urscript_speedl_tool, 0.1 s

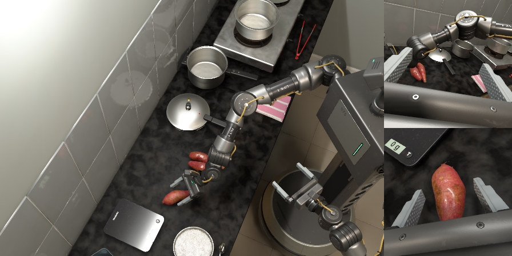R -32 1786 669, -73 62 -29, -37 0 93, 80. L 378 1453 620, -60 10 80, 80 -4 60, 110. Camera 2666, 2 87 49, 100 -2 0

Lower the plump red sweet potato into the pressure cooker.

speedl(in_tool([-0.015, -0.004, 0.052, 0.00, 0.00, 0.00]), a=5) # right
rq_move(70) # right
speedl(in_tool([0.000, 0.000, 0.000, 0.00, 0.00, 0.00]), a=5) # left
rq_move(0) # left
